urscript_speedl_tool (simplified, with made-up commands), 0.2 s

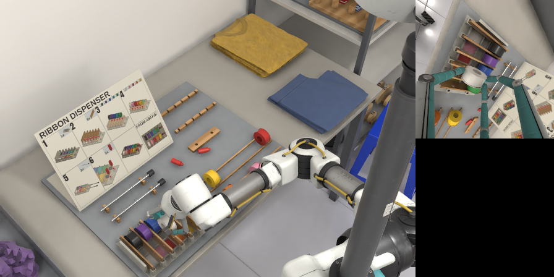R -144 1319 857, -34 88 33, -63 -47 61, 42, tips 0 -61 200, 10 4 200, -10 4 200. Base. Camera 1449, 0 75 66, 100 0 0

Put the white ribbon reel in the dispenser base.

speedl(in_tool([0.227, -0.036, -0.013, -0.04, -0.01, 0.01]), a=5)
rq_move(216)
set_thumb([0.000, 0.000, 0.000])
set_index([0.000, 0.000, 0.000])
set_middle([0.000, 0.000, 0.000])
set_base([0.000, 0.000, 0.00])
